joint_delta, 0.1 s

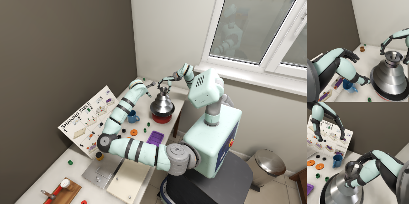R joints 62 42 -4 130 114 -134 114, 459 -121 281, 0 45 -89, 99 15 7, 63, tips 13 -1 104, 16 76 106, 3 73 105. L joints 92 55 -44 113 105 -83 98, 489 7 314, -13 -51 -85, -96 29 -3, 61, tips 13 -2 105, 18 -76 106, 4 -76 105. Torso joints 185. Base. Camera -19 501 898, 49 -54 -69, -73 -68 0

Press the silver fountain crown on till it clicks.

R508514503497514504502517t500494500i501510500m501511500 L500500500500500500500501t500500500i500500500m500500500 B500500500
